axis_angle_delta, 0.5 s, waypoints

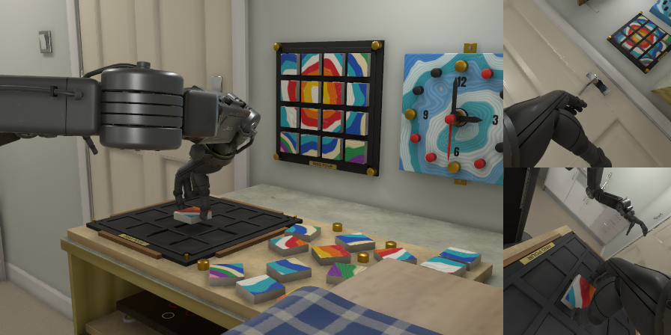R 485 -154 60, 0 0 -100, -25 97 0, 29, tips 13 11 104, 13 69 105, 5 37 53, -8 36 47, -18 35 43. L 500 379 130, 71 0 -71, -71 0 -71, 81, tips 13 10 103, 18 -89 104, 3 -90 105, -11 -90 102, -24 -88 86. Base. Camera 68 -1014 344, 52 83 -21, 84 -54 -1

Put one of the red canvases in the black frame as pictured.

right position: 0.0 -0.2 -1.8; rotation: -0.76 -0.65 -0.05 0.4; gripper: 2.9; thumb: 0.0 -0.1 0.0; index: 0.0 0.1 0.0; middle: 0.0 0.0 0.0; ring: 0.0 0.0 0.0; little: 0.0 0.0 0.0
left position: 0.0 0.0 0.0
base: 0.0 0.0 0.0
